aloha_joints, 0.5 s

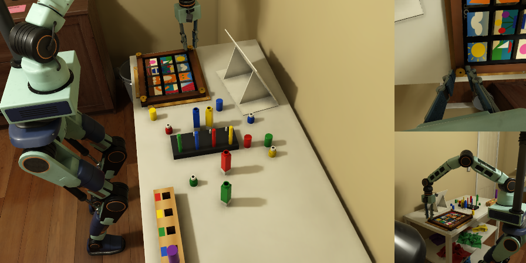R joints -50 56 -31 77 31 55 90, 543 305 854, 0 -1 -100, -98 -21 0, 31. Torso joints 357. Base. Camera 384 -1024 1730, 9 68 -73, 98 -17 -4
[-0.867, 0.978, -0.549, 1.349, 0.546, 0.967, 1.565, 0.22, 0.357, 0.000, 0.000, 0.000]

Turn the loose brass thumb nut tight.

[-0.711, 0.924, -0.281, 1.344, 0.274, 0.917, 0.546, 0.22, 0.356, 0.000, 0.000, 0.000]
